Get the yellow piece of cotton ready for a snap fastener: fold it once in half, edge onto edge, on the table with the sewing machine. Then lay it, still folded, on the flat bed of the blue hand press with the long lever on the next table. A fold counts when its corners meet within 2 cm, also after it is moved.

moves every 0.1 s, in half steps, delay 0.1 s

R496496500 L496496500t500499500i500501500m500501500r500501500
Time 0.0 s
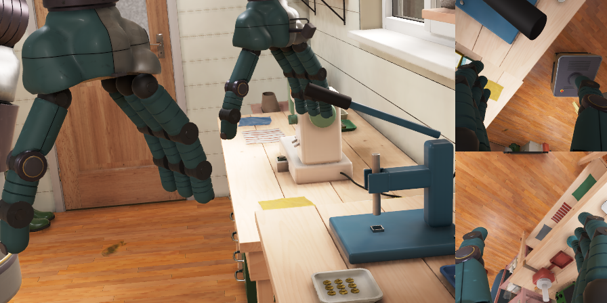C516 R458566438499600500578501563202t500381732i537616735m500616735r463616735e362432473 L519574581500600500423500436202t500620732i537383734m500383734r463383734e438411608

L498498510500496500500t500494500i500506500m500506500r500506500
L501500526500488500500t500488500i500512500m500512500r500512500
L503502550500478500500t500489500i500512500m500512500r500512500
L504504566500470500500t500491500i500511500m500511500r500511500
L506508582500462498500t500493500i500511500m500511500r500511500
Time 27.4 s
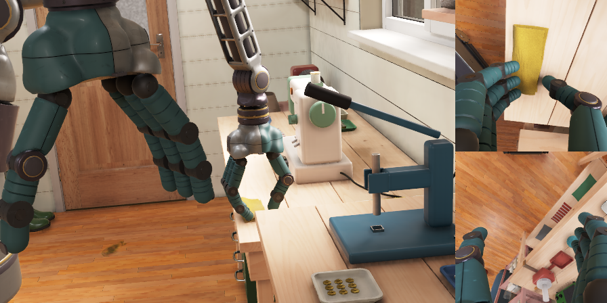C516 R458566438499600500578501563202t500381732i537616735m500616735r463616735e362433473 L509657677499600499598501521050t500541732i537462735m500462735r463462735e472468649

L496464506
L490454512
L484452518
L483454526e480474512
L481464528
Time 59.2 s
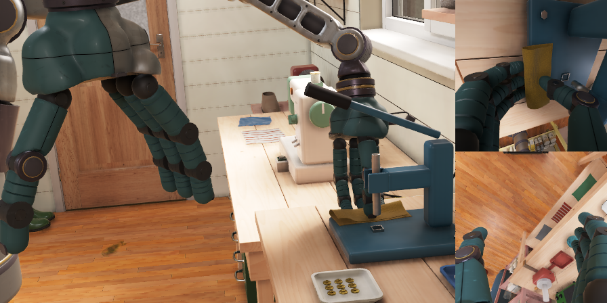C516 R458566438499600500578501563202t500381732i537616735m500616735r463616735e362432473 L566629588501595470506470405033t500534731i537473734m500472734r463473734e475494658

Lt500486495i500510497m500508498r500511497
Lt500489497i500507498m500506498r500507498
Lt500496499m500502499
L498498500t500501502i500501501m500500501r500501501
Lt500504502i500500501m500499501r500500501
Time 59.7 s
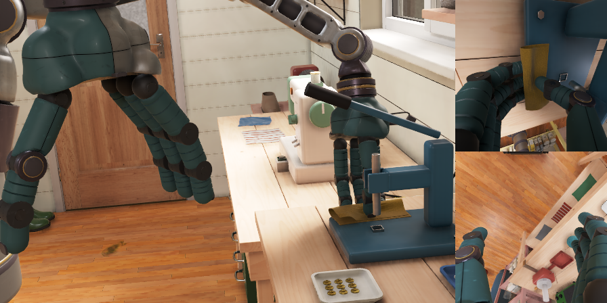C516 R458566438499600500578501563202t500381732i537616735m500616735r463616735e362432473 L566629587501595470506469405017t500524728i537480733m500479732r463480733e476493657

Lt500504502m500499501
Lt500502501i500501500r500501500
Lt500502501
Lt500502501
L496498502t500503502i500500501m500499501r500500501
L494492506498500498500
L494486514494500498500
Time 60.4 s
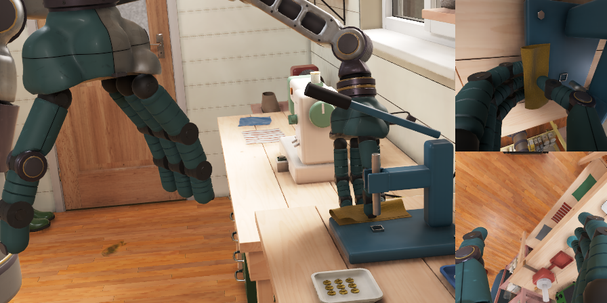C516 R458566438499600500578501563202t500381732i537616735m500616735r463616735e362432473 L566629587501595469506469405023t500528731i537480734m500477734r463480734e476493657

L493478524490500498500m500501500
L489470530486500500500t500499500i500495500m500498500r500495500
L485466530478500501500t500502500i500492500m500495500r500492500
L481466524472500501500
L476470517466500499500
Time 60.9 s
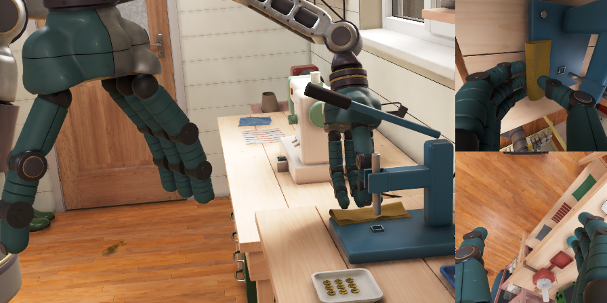C516 R458566438499600500578501563202t500381732i537616735m500616735r463616735e362432473 L564623592502591458506458409028t500530732i537474735m500474734r463474735e470494666

L476472507464500499500e456570565
L476478503466500499500m500499500e459578557
L478482497470500499500
L480486494474500499500
R496498500 L484490496480500500500
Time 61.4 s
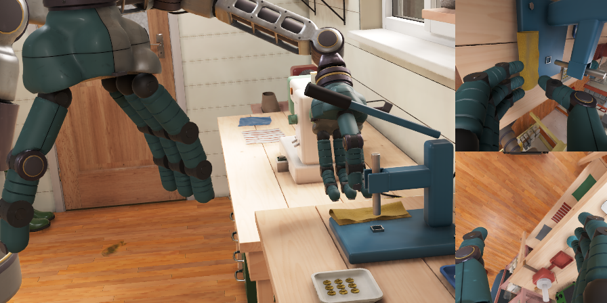C516 R458566438499600500578501563202t500381732i537616735m500616735r463616735e362432473 L559618593504577436505436423032t500531732i537472735m500471734r463472735e458506682

L490492498
hold
L498494498498502500500
hold
L498496500
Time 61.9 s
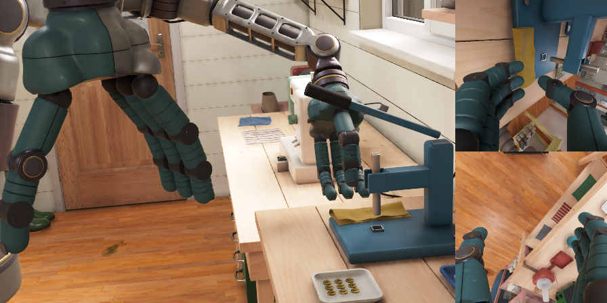C516 R458566438499600500578501563202t500381732i537616735m500616735r463616735e362432473 L557617592503572431505431428032t500531732i537472735m500471734r463472735e455511685

L500496498t500496500i500505500m500504500r500505500
L506496492504500500500t500495500i500506500m500510500r500506500
L512496484508498500500i500506500m500505500r500506500
L519494476510500500500t500496500i500506500m500505500r500506500
L523498475512500500500t500496500m500503500
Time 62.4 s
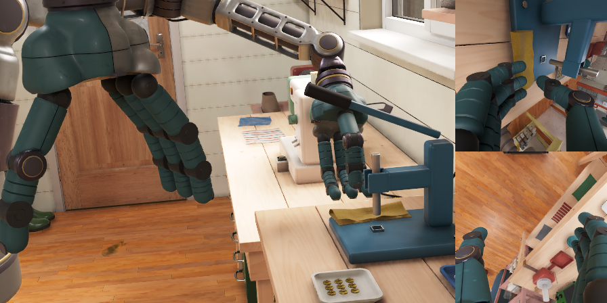C516 R458566438499600500578501563202t500381732i537616735m500616735r463616735e362432473 L559617590504574433505433426021t500527732i537477735m500478735r463477735e458510683

L527502471514500500500t500496500
L525508475514500500500t500497499i500503499m500502499r500502499
L514516482512500500500t500499500i500501500m500501500r500501500e529506465
L506520492t500498499i500501499r500502499e516512480
L500518494504498498500t500494498i500503499m500503499r500504499e510512488
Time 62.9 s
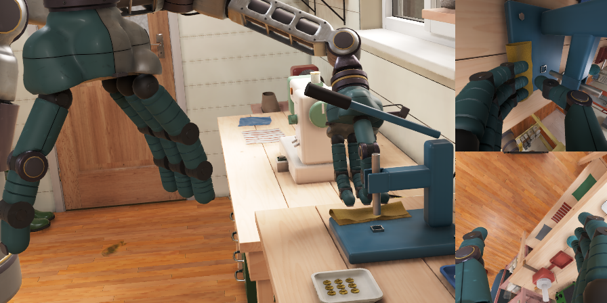C516 R458567438499600500578501563202t500381732i537616735m500616735r463616735e362432473 L566621585502581441505441420014t500523731i537482735m500481734r463481735e466507673

L500512496t500490496i500505498m500505498r500506498
L498510496t500492497
L498508498t500503502i500497501m500498501r500497501
L496502496
L496496494
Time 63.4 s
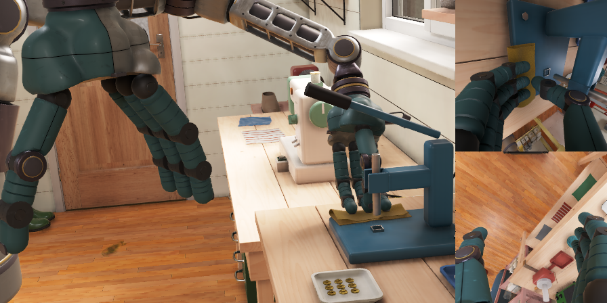C516 R458566438499600500578501563202t500381732i537616735m500616735r463616735e362432473 L566625583503581442505442419005t500517730i537484734m500484733r463485734e467509672

L496494490
L496496488r500499500
L496496486
L498496486r500499500
L498494488
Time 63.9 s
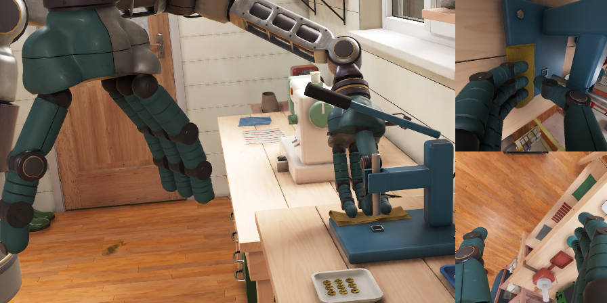C516 R458566438499600500578501563202t500381732i537616735m500616735r463616735e362432473 L566625581503581442505442419011t500521731i537482734m500482734r463482734e468508671

L496496490
L496496492
hold
hold
hold
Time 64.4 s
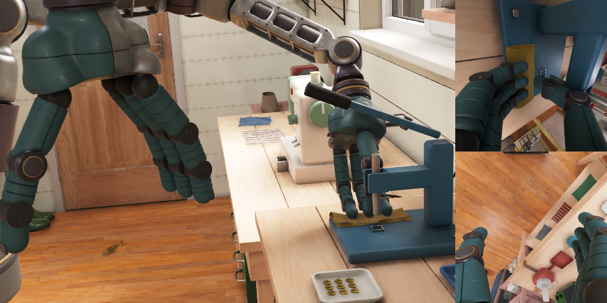C516 R458566438499600500578501563202t500381732i537616735m500616735r463616735e362432473 L566625578503581442505442419011t500521731i537482734m500482734r463481734e469508670

L496488500
L496480504
L494468512498500500500
L491462524494500500500e486504518
L485462538490500500500e475516533
L481466546488500500500
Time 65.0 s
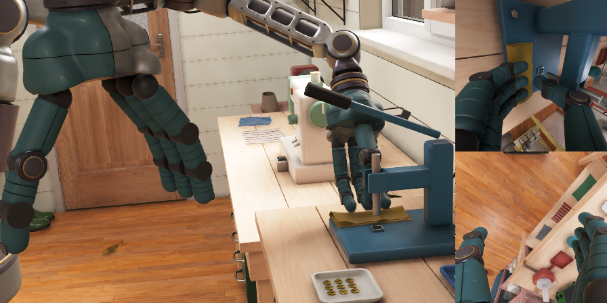C516 R458566438499600500578501563202t500381732i537616735m500616735r463616735e362432473 L565620581504580441505441420011t500521731i537482734m500482734r463481734e467505672

L481472550486500500500
L483474546486502498500
L483482540488502500500
L485486532490500500500
L490492520
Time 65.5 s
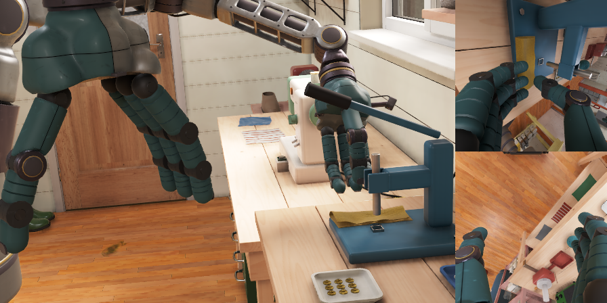C516 R458566438499600500578501563202t500381732i537616735m500616735r463616735e362433473 L561614592504574433504433426011t500521731i537481734m500482734r463481734e458508682

hold
L498494498498502500500
hold
hold
L492488510t500504500i500497500m500496500r500497500
